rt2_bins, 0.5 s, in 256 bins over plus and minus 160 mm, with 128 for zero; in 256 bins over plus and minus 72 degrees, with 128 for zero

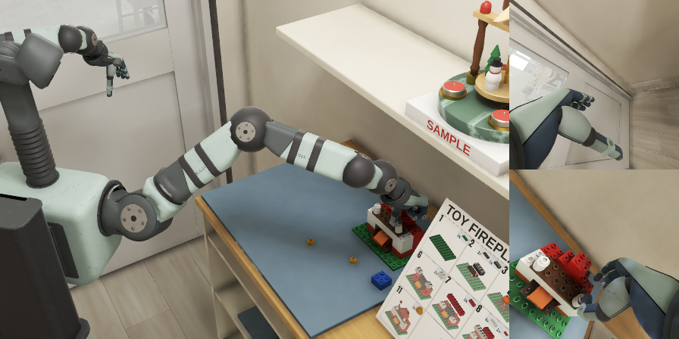R 278 -749 105, 1 0 -100, 69 -72 1, 16, tips 14 19 90, 14 59 91, 5 37 62, -8 34 55. L 516 59 234, 0 0 -100, -100 0 0, 81, tips 13 10 103, 18 -89 104, 3 -89 105, -11 -90 102. Base. Camera -806 -761 1063, 75 25 -61, 28 -96 -5

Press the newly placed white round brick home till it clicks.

0 128 128 128 128 128 128 201 128 128 128 128 128 128 128 128 128 128 128 128 128 128 128 128 128 128 0 128 128 128 128 128 128 128 128 128 128 128 128 128 128 128
